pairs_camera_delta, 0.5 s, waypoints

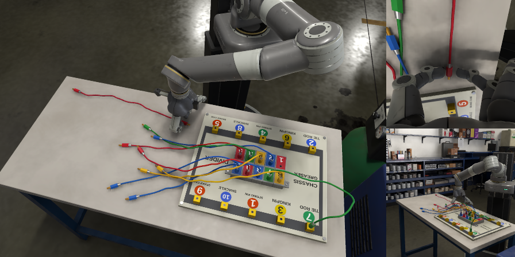R -37 -29 1119, 3 52 85, 43 -78 46, 22, tips 0 -24 158, 30 125 157, 0 22 160, -30 125 157. Base. Camera 919, 0 -56 -83

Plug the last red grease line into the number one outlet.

position x=+1 y=+4 z=+4 rotation rx=-0.2 ry=-0.1 rz=+0.1 grip=-5 thumb thumb_x=+0 thumb_y=+4 thumb_z=+0 index index_x=+0 index_y=-1 index_z=+0 middle middle_x=+0 middle_y=-4 middle_z=+0 ring ring_x=+0 ring_y=+0 ring_z=+0
